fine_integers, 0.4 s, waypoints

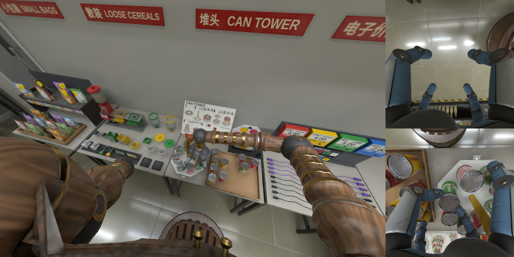R 518 74 105, -1 -1 -100, 73 68 -1, 45, tips 0 -32 178, 117 0 176, 0 33 177, -116 0 177. L 79 782 26, 0 0 -100, 64 -77 0, 120, tips 0 70 179, 69 0 179, 0 -69 179, -69 0 179. Base. Camera 111 22 934, 63 15 -76, 23 -97 0
51798,7426,10521,-12550,-28749,123,4521,0,-3228,17762,11672,41,17615,19,3253,17733,-11589,28,17696,7947,78228,2632,29499,10736,-55,12003,0,7019,17912,6944,1,17904,0,-6944,17905,-6942,2,17904,0,0,0

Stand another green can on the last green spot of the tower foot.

51777,7366,9464,-12555,-28759,9,3054,0,-1887,17135,11633,40,17633,55,1240,16770,-11646,26,17617,7923,78173,2718,29496,10735,-51,12062,0,7004,17911,6983,1,17907,0,-6979,17908,-6980,2,17907,23,4,1
